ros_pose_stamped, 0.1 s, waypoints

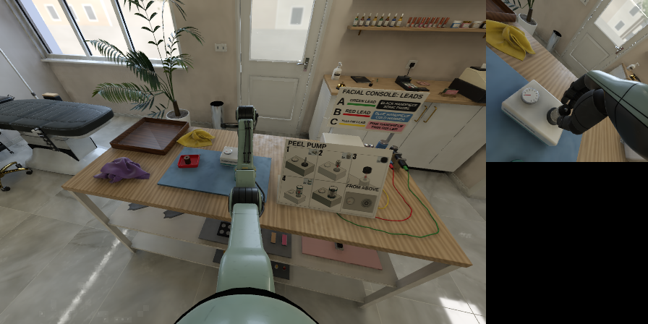R 873 33 142, -1 -1 -100, 100 -3 -1, 29, tips 20 32 149, 31 80 150, 8 80 150, -13 48 76. Camera 114 3 691, 75 3 -66, 4 -100 0
pose: {position: {x: 0.8732, y: 0.0328, z: 0.1416}, orientation: {x: 0.718, y: 0.696, z: -0.006, w: 0.002}}
gripper: {position: 0.0291}
thumb: {thumb_x: 0.0202, thumb_y: 0.0321, thumb_z: 0.1486}
index: {index_x: 0.0310, index_y: 0.0803, index_z: 0.1500}
middle: {middle_x: 0.0078, middle_y: 0.0803, middle_z: 0.1497}
ring: {ring_x: -0.0134, ring_y: 0.0482, ring_z: 0.0757}

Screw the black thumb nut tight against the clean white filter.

pose: {position: {x: 0.8738, y: 0.0330, z: 0.1423}, orientation: {x: 0.594, y: 0.805, z: -0.003, w: 0.000}}
gripper: {position: 0.0298}
index: {index_x: 0.0310, index_y: 0.0801, index_z: 0.1500}
middle: {middle_x: 0.0078, middle_y: 0.0802, middle_z: 0.1496}
ring: {ring_x: -0.0134, ring_y: 0.0484, ring_z: 0.0791}
